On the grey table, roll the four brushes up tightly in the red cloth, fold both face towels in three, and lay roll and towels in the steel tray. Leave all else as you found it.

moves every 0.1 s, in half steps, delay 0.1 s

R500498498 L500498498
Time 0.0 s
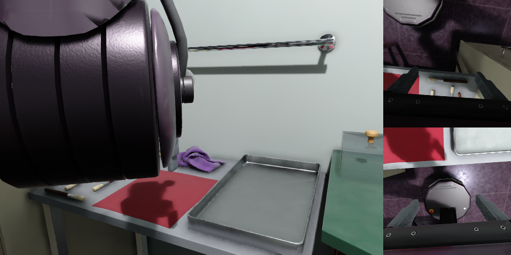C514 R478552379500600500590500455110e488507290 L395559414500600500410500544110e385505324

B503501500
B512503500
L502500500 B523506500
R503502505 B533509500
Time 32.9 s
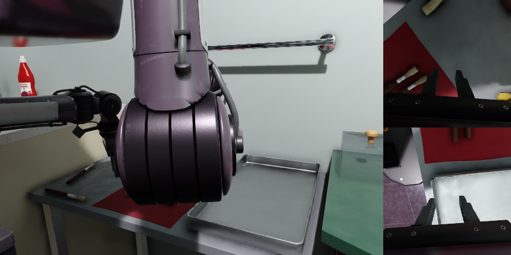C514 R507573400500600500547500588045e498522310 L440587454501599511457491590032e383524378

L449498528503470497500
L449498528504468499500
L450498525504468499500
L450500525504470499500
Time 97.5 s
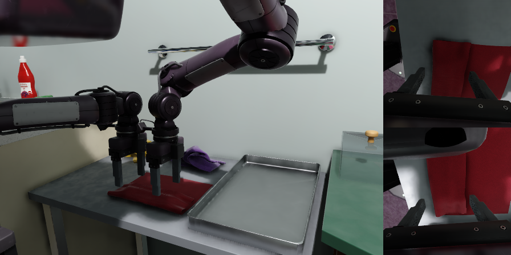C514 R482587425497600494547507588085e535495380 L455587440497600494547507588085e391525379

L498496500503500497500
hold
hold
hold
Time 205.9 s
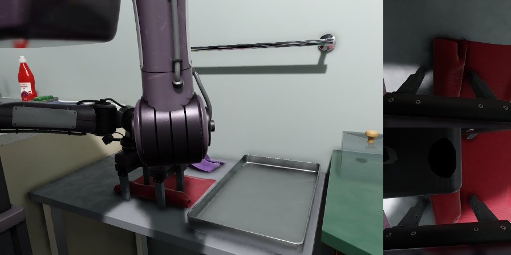C514 R484597430500600500547500588086e494525341 L458597442500600500547500589086e383525394

L500500500
R501498504500500498500 L503500505
R502496508 L504500509
R504496509 L504498509
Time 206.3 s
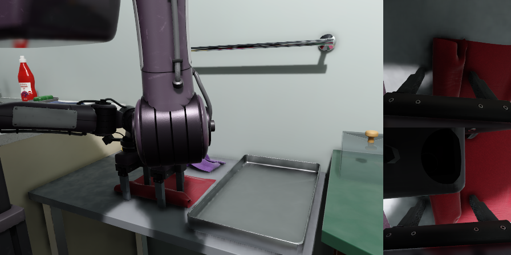C514 R484597430500600500547500588086e494525342 L459597442500600500546500589086e384525394

R504494509 L504494507
R502490508 L503490505
R502488508 L504490507
R504488507 L504490509
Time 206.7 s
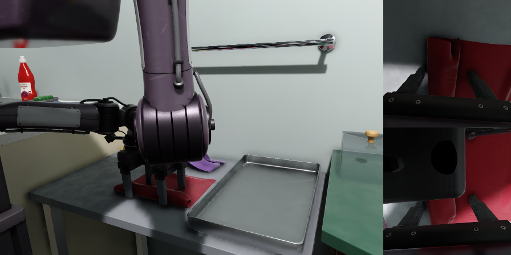C514 R485596432501600500547500588086e494525344 L460596444500600500546500589086e385525395

R506488509 L504488509
R506490509 L504488509
R504490509 L506490509
R503494505 L503494505
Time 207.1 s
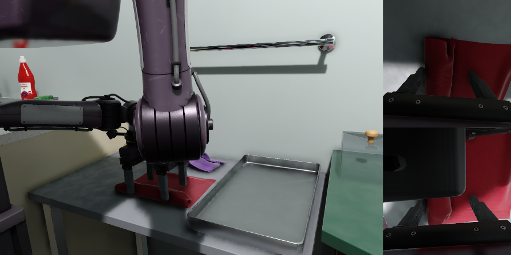C514 R486594434501600500547500588086e494525345 L461594446500600500546500589086e387525396

hold
hold
hold
R493498485506498499489 L493498485506502499489
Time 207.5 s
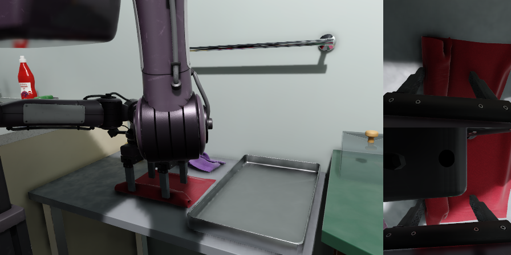C514 R486593435501600500547500588086e493525346 L461593447500600500547500589086e387525396

R486498474511498495484 L488498474511502495484
R486504472513500493500 L486504474513500493500
R489510480513500493480 L490510482513500493485
R496512491513500495500 L496512491513500493500
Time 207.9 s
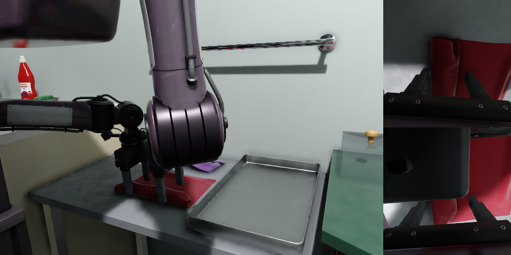C514 R484594431504600506546493588082e498525340 L459594443503600506547493588070e380525396

R499510496511500495490 L499510496511500494492
R497504497509500496500 L499506496509500494500
R497500497507500496493 L497500495507500496493
R499500494505500497500 L497498495505500497500
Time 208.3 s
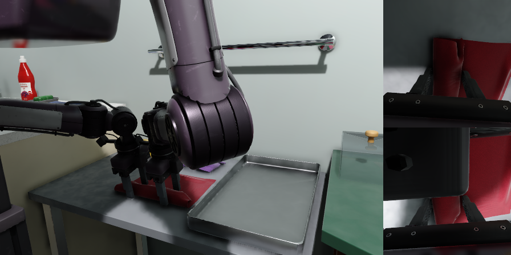C514 R484596430508599515546483587052e506523337 L459596442508599515546483587052e373523399

R497500495505500497494 L497498495505500497493
R496498493507500496500 L496500493505500497500
R496498493507500496495 L496500493507502496496
R497500495507500496500 L497498495507500496500
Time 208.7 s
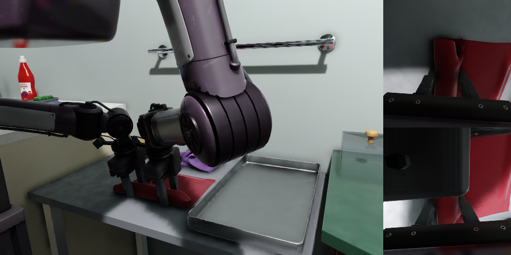C514 R483596429510598519545478586045e510522336 L458596441510598519546479586044e369522402

R497500495507500496496 L497498495507500496495
R496498493509500496500 L499498494509500494500
R499498494509500496500 L496500493509500494500
R499498494505500497500 L497500495505500497500
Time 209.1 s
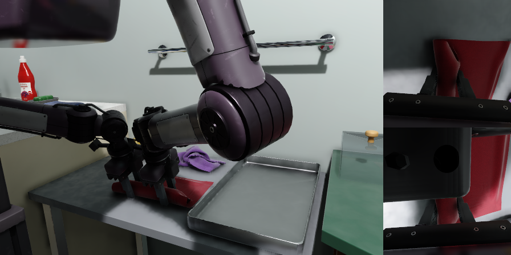C514 R482596428513596526544471585036e516520337 L458596440514596526545471584035e365521406

hold
hold
hold
R500502500491500504500 L500502498493500506500
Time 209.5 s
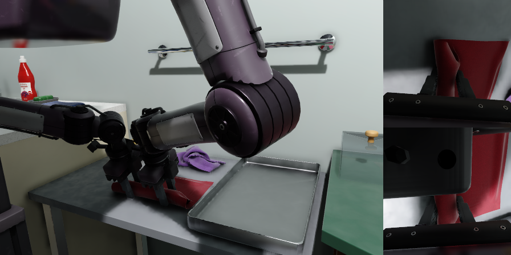C514 R482596427514595528544469584036e519520337 L457596440515595527545469584034e364520408

R500504500483502508500 L500504498484500510500
R500504498480502511500 L500504498480500511500
R500502498480500511500 L500504498480500511500
R500502498482500510500 L500504500482498510500
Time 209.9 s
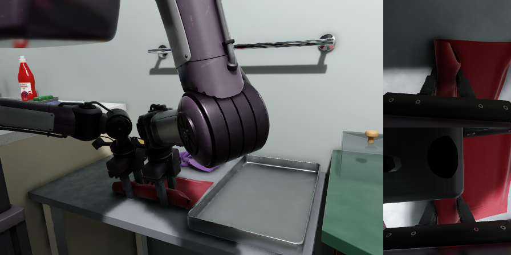C514 R482596427509598518546480586036e510522336 L457596440509598518546480586035e369522401

R500502500484500510500 L500504500484500510500
R500504498483500508500 L500502500486500509500
R500502498485500507500 L500500498485500507500
R500500498491500504500 L500500498491500504500
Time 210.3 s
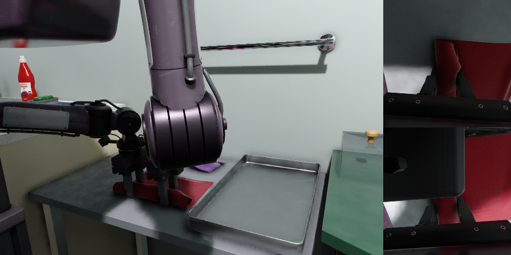C514 R483597427501600503547497588036e498525338 L457597440501600503547497588035e378524395

hold
R500498500500500500500
R500498500500500500496 L498500498500500500496
hold
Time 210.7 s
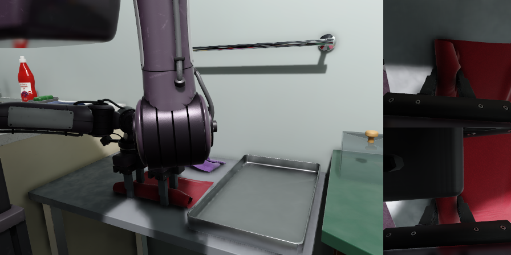C514 R483597427500600500547500588036e495525340 L457597440500600500547500588035e381525394

hold
R500500498500500500496 L500500498500500500506
L500500498500500500506
R500498498502500500496
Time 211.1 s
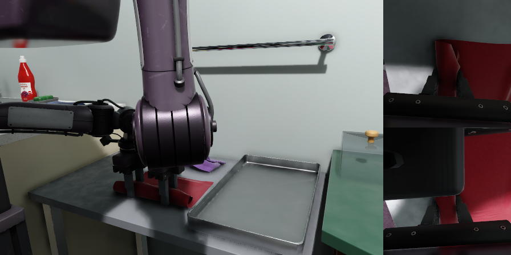C514 R483597427500600499547501588030e494525340 L457597440500600500547500588031e381525394

R500498500 L500500498500500500506
R500500502500502500496
hold
hold
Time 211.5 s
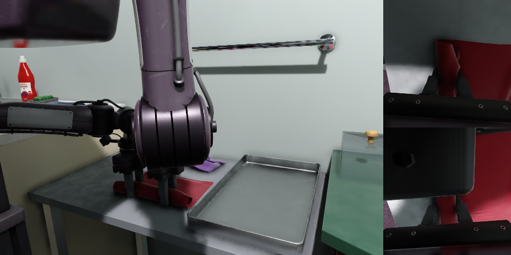C514 R482597426500600500547500589030e494525339 L457597439500600500546500589030e381525394

hold
L500500500500502500506
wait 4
R501496504 L500496498
R501494504 L500494498
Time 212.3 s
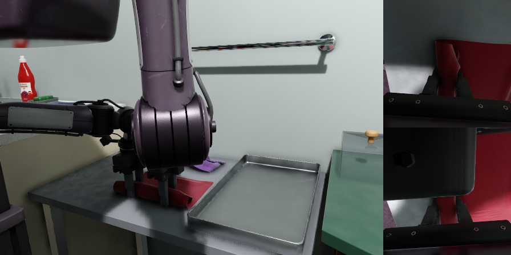C514 R482598427500600499547501588030e494525339 L457597440500600500547500588030e381525394

R501492504 L500492498
R502490502500500500500 L500492498498500500500
R500488502 L500490498
R500488502498502500500 L500490498498502502500
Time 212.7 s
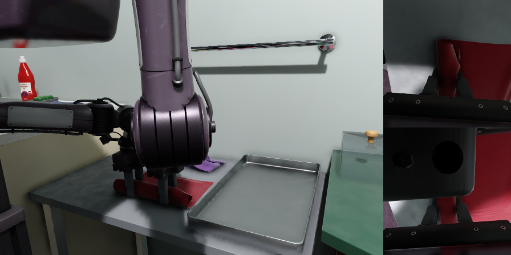C514 R482596427500600499546501589030e494525339 L457596440500600500546500589030e382525393

R501488504498502502500 L500488500497502503500
R501488504498502502500 L500488500
R500486502497502503500 L500488498494500501500
R500484498495502503500 L497488495493500504500
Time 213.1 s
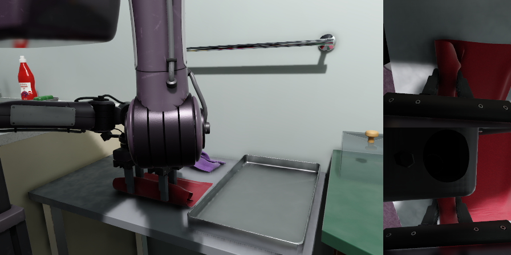C514 R482595427499600497546503589030e492525340 L457594440498600498547503588030e383525393

R500484498493502504500 L497486495493500504500
R500484500491502504500 L499484496491502506500
R500482502491502504500 L500484498489502506500
R500480502489502505500 L500484498489500506500
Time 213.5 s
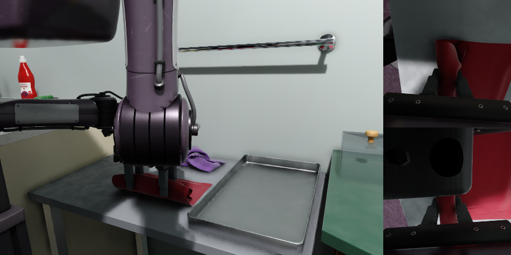C514 R482592426496600492546509588030e488525342 L457591439496600493546508588030e387525391

R500480500489502506500 L497482497487500507500
R500480498489500506500 L497482495487502507500
R500486498 L497488495
R500494500498502500500
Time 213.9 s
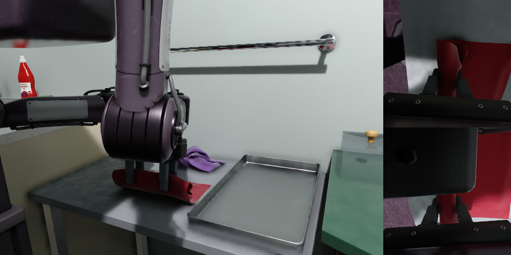C514 R482587426491598482545520587030e483525346 L457587439491598483546519587030e393525391

hold
hold
R500498502500502500534
hold
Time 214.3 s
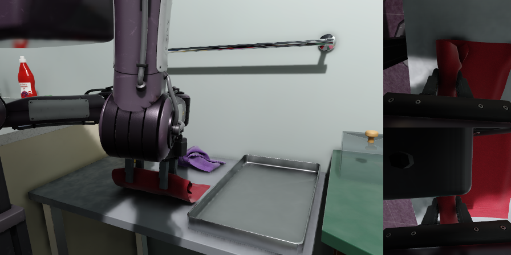C514 R482587426490598481545521587030e482525347 L457587439490598482546520587030e393525391

hold
hold
hold
L500498500500500500496
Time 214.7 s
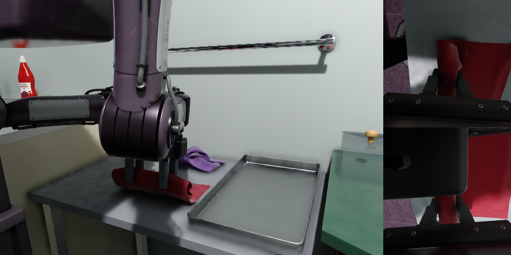C514 R482587426490598481545522586041e482525347 L457587439490598482546521586026e393525391

R500500498
hold
L500500498500500500496
L500500498500500500496
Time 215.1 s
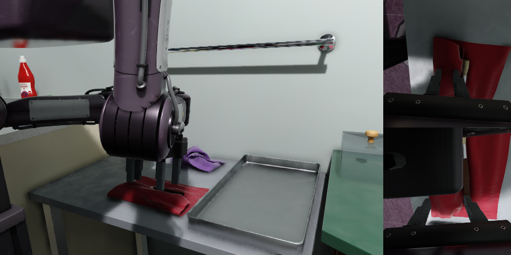C514 R482587427490598481546521586064e482525347 L457587439490598482546521586022e394525391

L500498498500500500496
L500498498500500500496
L500498498500500500496
L500500498500500500496
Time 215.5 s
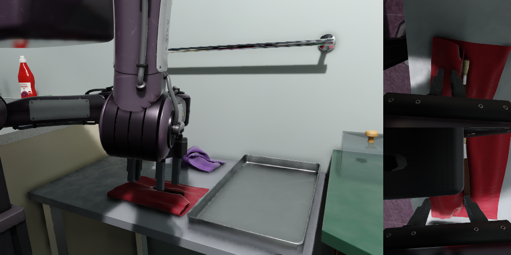C514 R482587427490598481546521586064e482525347 L457587439490598482546521586014e394525391

L500500500500500500497
L498498500500500500497
L498498498
R505498497502500500472 L496498501503500497533
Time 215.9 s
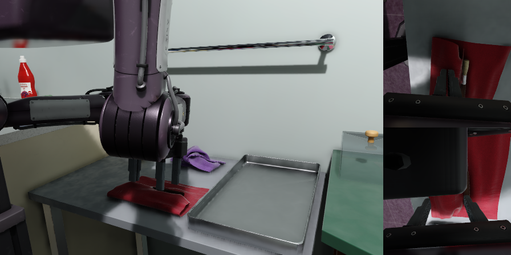C514 R482587427490598481546521586064e482525347 L457587439490598481546521586003e394525391

R517494494507500496500 L490496510507500496500
R525494492513500493500 L483494516511500494500
R529496492515500493500 L480496519513500493500
R529500492513500493500 L482498518513500493500
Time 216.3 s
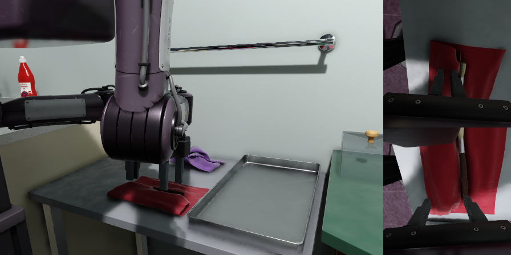C514 R485586426493599486546516587058e484525344 L455586441493599486547516587020e391525390

R529502494513500493500 L482502520513500493500
R527508494513500493500 L483508518511500494500
R527514494511500494500 L484512520511500494500
R521512495509500496500 L487512515511500495500
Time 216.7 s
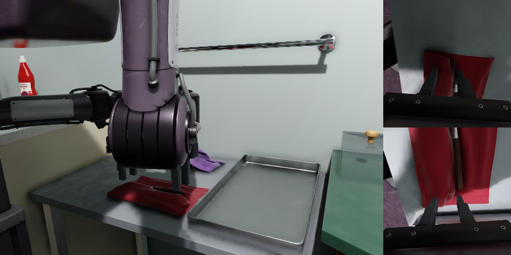C514 R492587424498600496547505588036e489525337 L451587446498600495547505588036e384525389

R512506497 L493506506
hold
hold
R500508502498500500496 L501510506496500501496
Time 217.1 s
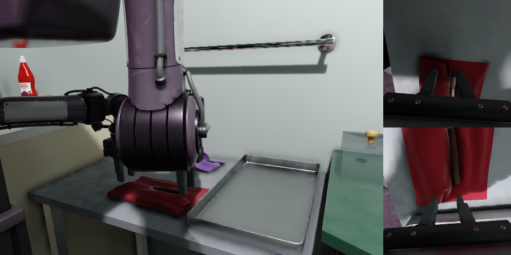C514 R495589424500600500547500588036e491524335 L450589448500600500547500588036e381524390

R503516505494500501500 L504520509493500504500
R503520505491500504500 L504520509493500504500
R503518503491500504500 L503518505493500504500
R500518500495498503496 L500518502495500503500
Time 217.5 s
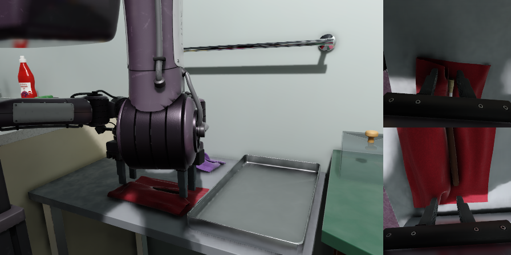C514 R496592425498600496547505588034e490525339 L450592449498600496547505588036e385525392

R500516498496500501496 L500516498496500501496
R499514496496500501496 L499514496496500501500
R497510497497500503496 L500512498497500503496
R497506497498500502496 L497508497
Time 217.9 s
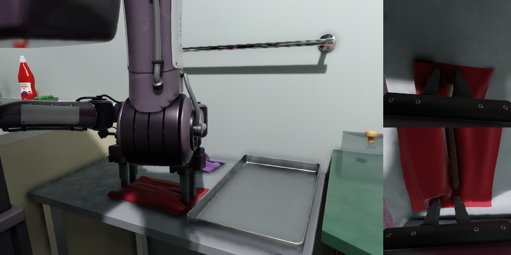C514 R496596425496600492546509588026e490525342 L450596450496600492547509588028e388525393

R497502495500500500496 L497502495500500500496
R496500491500500500496 L494500491
R496500491500500500496 L494500491500500500496
R496500491500500500496 L496500491
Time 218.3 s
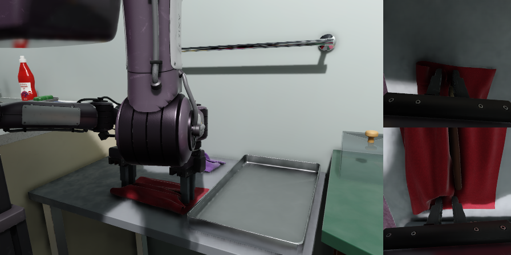C514 R495597424495599491546510588018e489525341 L450597449495599491547510588020e388525393

R496500493500500500496 L496500493500500500496
R497498495500500500496 L497498495
R497498497500500500497 L497498495500500500497
R499500496500500500497
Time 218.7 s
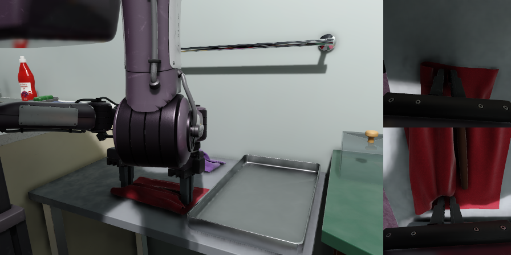C514 R494597423495599491546510588009e489525340 L449597448495599491547510588012e387525392

R499500496 L499500496500500500497
R499498496500500500497
hold
hold
